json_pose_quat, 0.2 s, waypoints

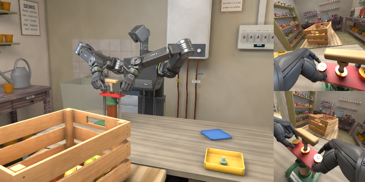R 561 -20 1039, -7 48 -87, 99 16 1, 20, tips 13 16 104, 13 62 105, 6 36 62, -8 34 54, -18 33 49. L 568 90 1039, 26 -43 -87, -87 -49 -2, 21, tips 13 -17 104, 12 -63 105, 5 -37 62, -8 -34 55, -18 -33 50. Base. Camera 1690 730 1302, -88 -43 -20, -43 90 1
{"right": {"position": [0.561, -0.020, 1.039], "rotation": [0.188, -0.625, -0.739, -0.168], "gripper": 0.020, "thumb": [0.013, 0.016, 0.104], "index": [0.013, 0.062, 0.105], "middle": [0.006, 0.036, 0.062], "ring": [-0.008, 0.034, 0.054], "little": [-0.018, 0.033, 0.049]}, "left": {"position": [0.568, 0.090, 1.039], "rotation": [0.122, 0.834, -0.489, 0.226], "gripper": 0.021, "thumb": [0.013, -0.017, 0.104], "index": [0.012, -0.063, 0.105], "middle": [0.005, -0.037, 0.062], "ring": [-0.008, -0.034, 0.055], "little": [-0.018, -0.033, 0.050]}, "base": [0.000, 0.000, 0.000]}

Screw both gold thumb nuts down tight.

{"right": {"position": [0.564, -0.021, 1.039], "rotation": [0.219, -0.464, -0.848, -0.131], "thumb": [0.012, 0.017, 0.104], "middle": [0.006, 0.037, 0.062], "ring": [-0.008, 0.034, 0.056], "little": [-0.018, 0.033, 0.050]}, "left": {"position": [0.567, 0.087, 1.039], "rotation": [0.073, 0.917, -0.305, 0.246], "gripper": 0.020, "thumb": [0.012, -0.017, 0.104]}}
